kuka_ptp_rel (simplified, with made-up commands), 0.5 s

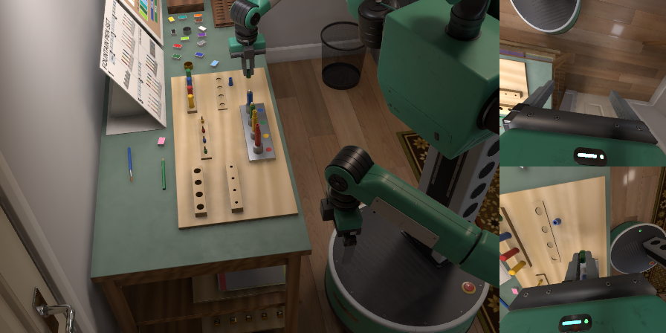R joints 80 111 -92 125 87 -79 -54, 305 -563 112, 0 1 -100, -92 38 0, 11. L joints 90 43 -77 111 -86 102 -137, 532 178 244, 0 0 -100, 42 91 0, 110. Torso joints 593. Base. Camera 1037 690 1230, -34 -59 -73, -85 53 -4

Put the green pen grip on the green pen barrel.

R: PTP_REL {A1 -0.95, A2 -8.57, A3 7.49, A4 4.60, A5 2.07, A6 -6.10, A7 -40.71}
R: GRIP(0.4)
L: PTP_REL {A1 0.06, A2 -0.02, A3 0.04, A4 -0.01, A5 0.06, A6 0.06, A7 0.02}
